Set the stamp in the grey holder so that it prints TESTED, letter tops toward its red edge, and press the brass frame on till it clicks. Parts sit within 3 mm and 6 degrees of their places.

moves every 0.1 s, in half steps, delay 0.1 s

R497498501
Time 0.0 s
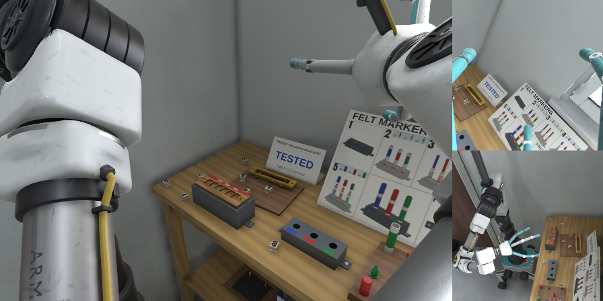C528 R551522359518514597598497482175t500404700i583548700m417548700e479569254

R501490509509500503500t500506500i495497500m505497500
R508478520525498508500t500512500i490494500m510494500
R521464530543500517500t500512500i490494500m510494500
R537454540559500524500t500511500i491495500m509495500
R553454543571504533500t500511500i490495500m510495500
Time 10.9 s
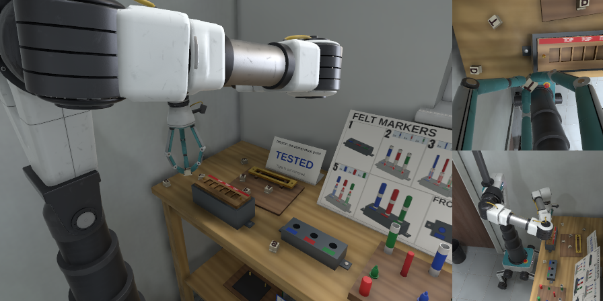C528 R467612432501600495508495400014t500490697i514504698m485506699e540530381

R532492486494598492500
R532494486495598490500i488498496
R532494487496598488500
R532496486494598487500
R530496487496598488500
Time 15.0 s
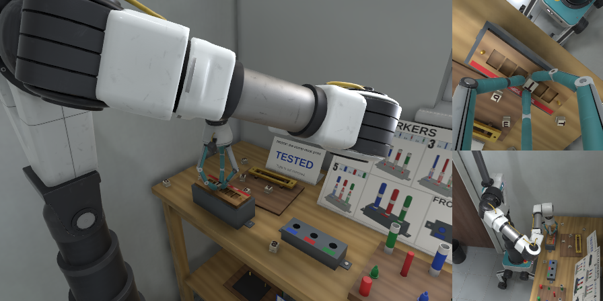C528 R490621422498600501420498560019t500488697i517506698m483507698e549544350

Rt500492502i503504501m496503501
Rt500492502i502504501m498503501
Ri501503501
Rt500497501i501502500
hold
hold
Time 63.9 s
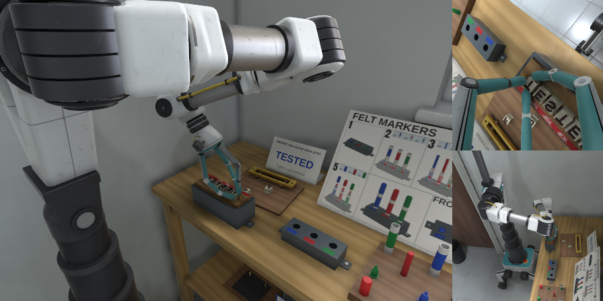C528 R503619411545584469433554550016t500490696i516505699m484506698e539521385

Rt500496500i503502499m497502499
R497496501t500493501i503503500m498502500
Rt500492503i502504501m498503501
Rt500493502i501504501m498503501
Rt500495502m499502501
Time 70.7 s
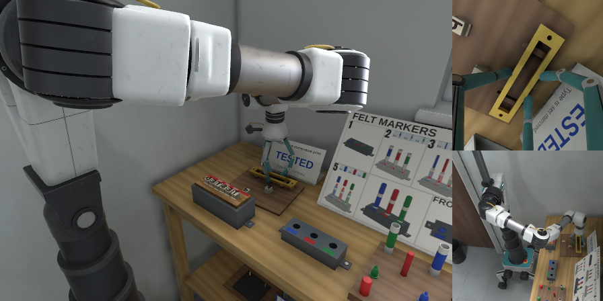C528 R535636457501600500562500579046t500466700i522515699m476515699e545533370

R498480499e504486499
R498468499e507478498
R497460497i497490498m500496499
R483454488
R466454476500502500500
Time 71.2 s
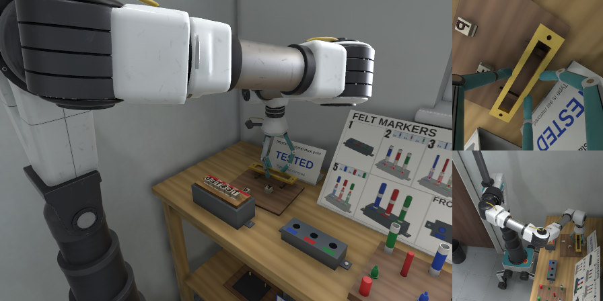C528 R534629456501600500562500579046t500466700i522514699m476514698e547528369

R441458457
R423460440500504500500
R410466429497506501500t500509498i496492498m499495500e517488461
R407468426497506501500e516486465
R404470428497506501500e511490472
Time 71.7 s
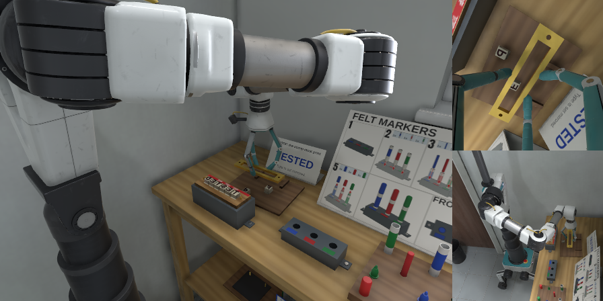C528 R518621443501600500564499576046t500465700i522514699m475514699e551525361

R404472428e511492474
R410472429497504501500
R415476433497504501500
R424482443
R436488451500504500500
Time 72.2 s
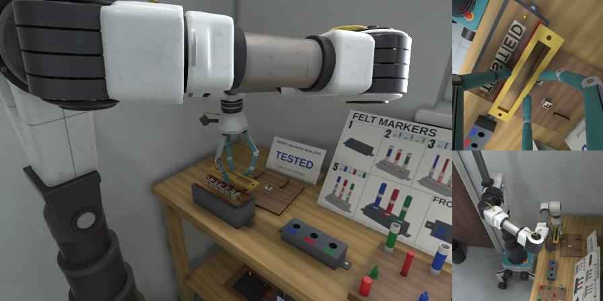C528 R499615428500600500567500574046t500465700i522514699m475513699e553524357

R456498466
R475504481
R487506494497500501500
hold
hold
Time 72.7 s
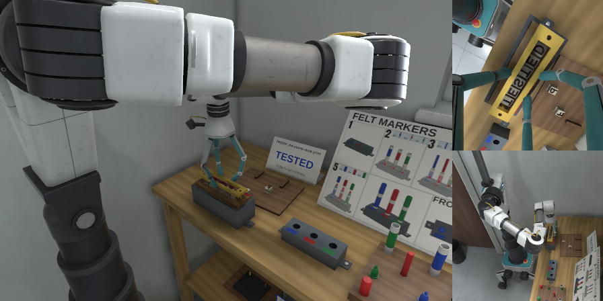C528 R493616423500600499568501574046t500465700i522514699m475513699e552526357

hold
R498502499498500499500
R500506500
R499510502496500499500
R499508502
R497506501
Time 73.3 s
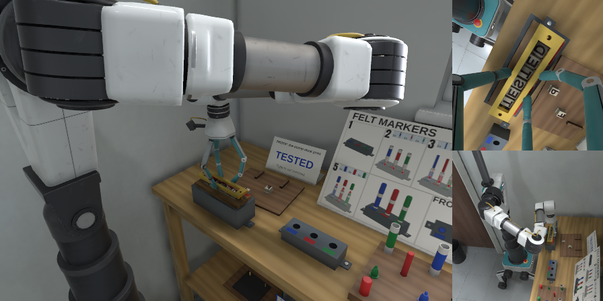C528 R493618423500600497568502574046t500465700i522514699m475513699e552527358

R496504499
R496504499
R498506499
hold
hold
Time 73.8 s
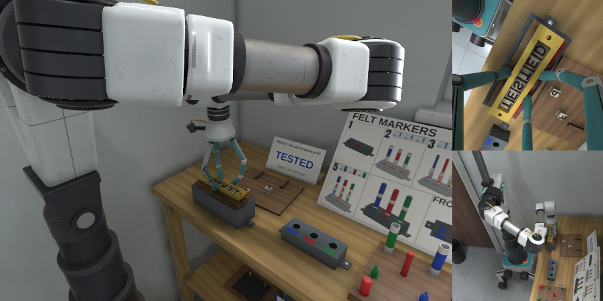C528 R493619423501600497568502574046t500465700i522514699m475513699e552528358

hold
R496498501502498501500
hold
R496502501
R496504501t500508499i498494499m500497500
Rt500503500i499498500m500499500
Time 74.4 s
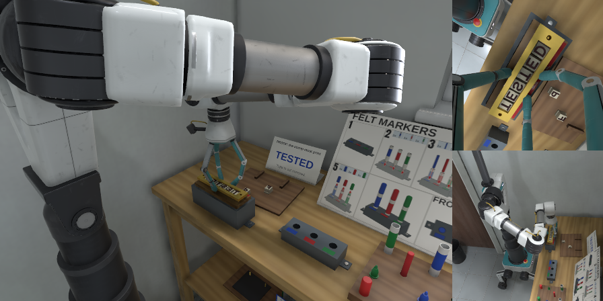C528 R493620423500600498567502574046t500465700i522514699m475513699e552528358

Rt500499500i501500500m499500500
Rt500499500i501500500m499501500
Rt500498500i502501500m498501500
Rt500498500i503501500m497501500
Rt500496500i505502500m496502500
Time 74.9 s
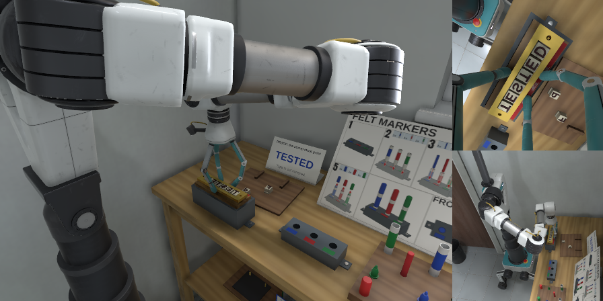C528 R493620423500600498567501574051t500463700i523515699m474515699e552529358

Rt500498500i503501500
Rt500501500i505502500m497502500
Ri505502500m497502500
hold
Ri503501500
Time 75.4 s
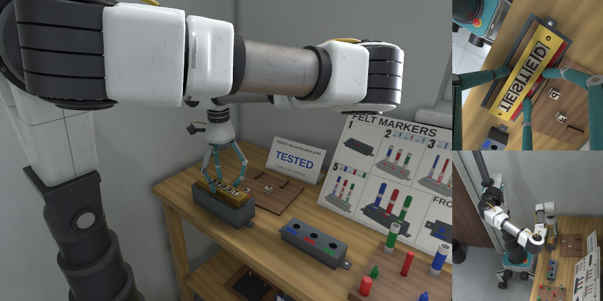C528 R493620423500600498567501574060t500462700i530518699m469517699e552529358

Rt500501500m499501501
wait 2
R498494499
R498488499t500502500i498499501m502499500
R496482494502502501500t500505499i495497500m506497499
R495482490504504501500t500502500i499499500m502499500e508488482
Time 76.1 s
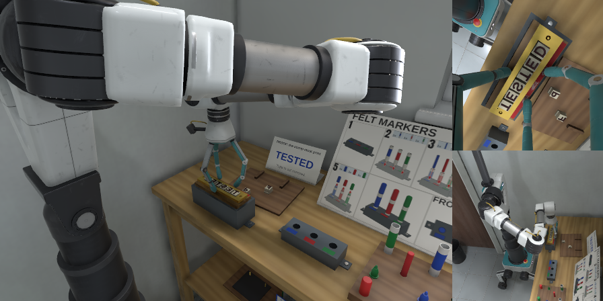C528 R493619423500600498567501574057t500465700i530518700m469517699e552528357

R495486490
hold
hold
Rt500504500i498499500m503499500
Rt500509500i493496500m508496500
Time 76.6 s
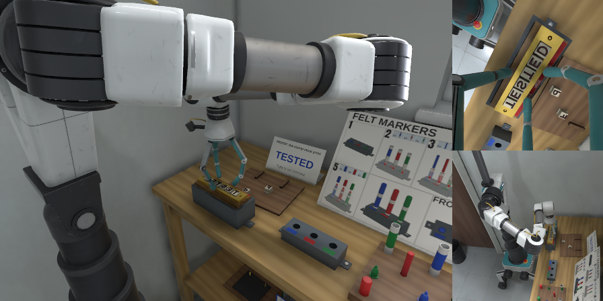C528 R492617422500600499568501573056t500466700i530517699m470517700e553527356

Rt500513500i490494500m511494500
Rt500506500i490495500m505497500
Rt500504500i496498500m504497500
Rt500503499m503498499
Rt500508498i495497498m508495498
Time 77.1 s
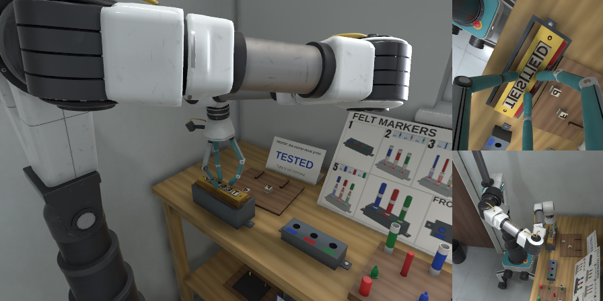C528 R492617422500600499568501573032t500478700i520512699m481511699e553527356

R498496499t500501500i499499500m501500500
hold
Rt500496501
hold
hold
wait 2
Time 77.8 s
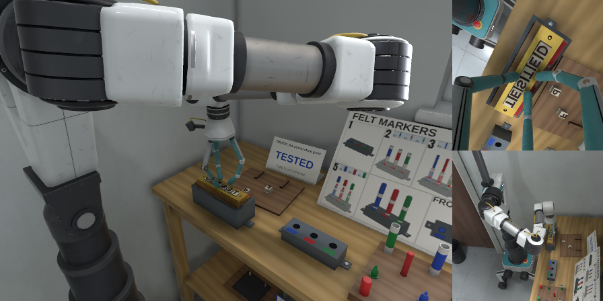C528 R493617422500600499568501573030t500478700i519511699m482511699e553526356

R497500501
R497502501
R496506499
R496510499
R498512499
R497512501
R497518501
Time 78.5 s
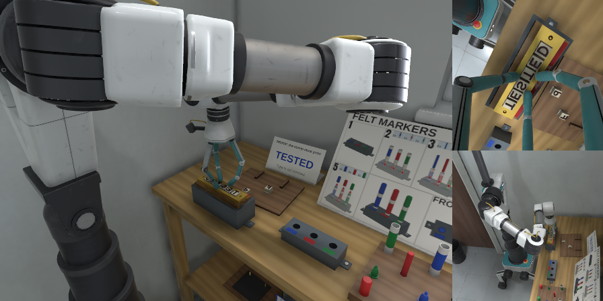C528 R492618422500600500568501573030t500478699i518510699m482510699e552527356

R498520499t500501500
R498522499i499500500
Rt500505499i494497499m506497499
R498520499501502498500t500507498i492496498m508495498
hold
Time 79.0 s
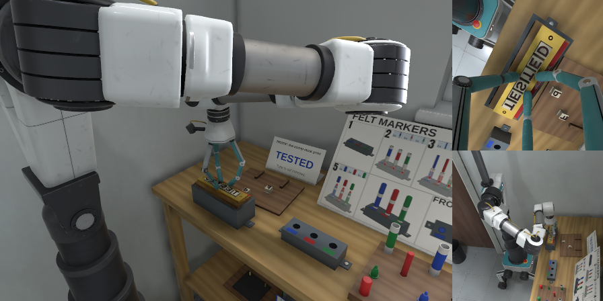C528 R493619422500600500568500573030t500478699i518510698m482510698e552528356

hold
hold
R498500499500500500500t500505500
R498484499t500504500i500499500m501499500
R498470499t500499501i504501501m497502501
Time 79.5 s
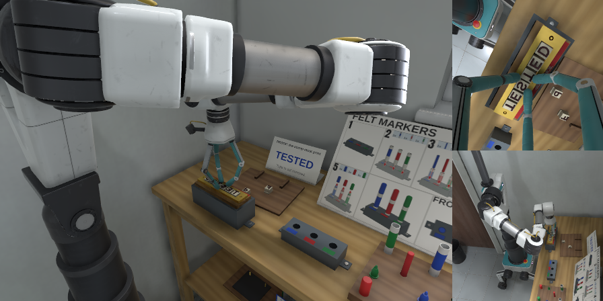C528 R492619422500600499568501573019t500482698i512508697m488508697e552528356

R496456499t500494501i509504502m492504502
R496438499t500488502i513507502m487507502
R496418499t500486501i514508501m486508501e508448496
R497388501t500484500i515509500m485509500e507428498
R496370501t500489500e508418494
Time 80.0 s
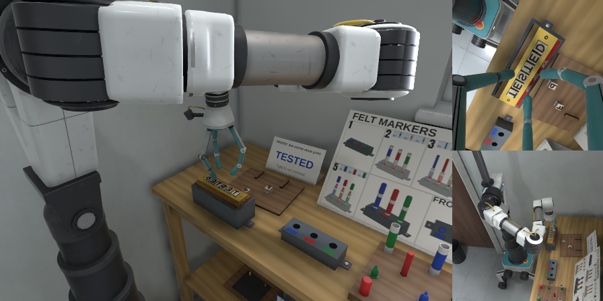C528 R493603422500600500568500573057t500464699i530517699m470518699e554519355

R496384499i506503500m494503500e504432495
R496418499e501450496
R496456499
hold
hold
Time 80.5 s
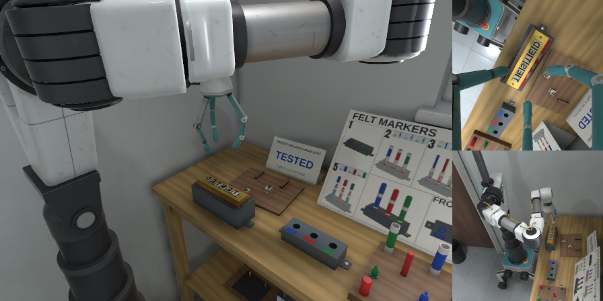C528 R492586422500600500568500573069t500459700i536520699m464520699e554508355

hold
hold
hold
hold
hold
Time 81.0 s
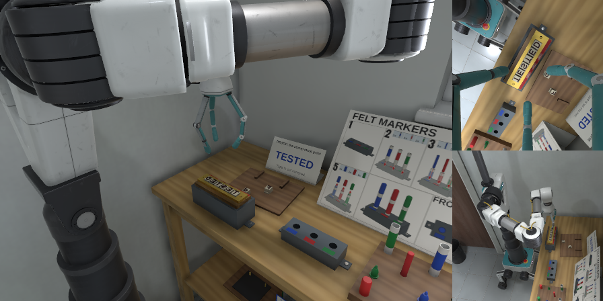C528 R492586422500600500568500573069t500459700i536520699m464520699e554508355

hold
hold
hold
hold
hold
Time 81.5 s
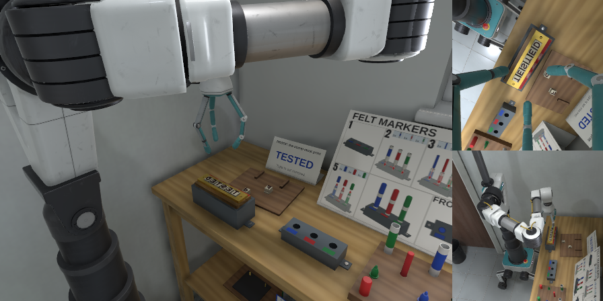C528 R492587422500600500568500573069t500459700i536520699m464520699e554508355

done
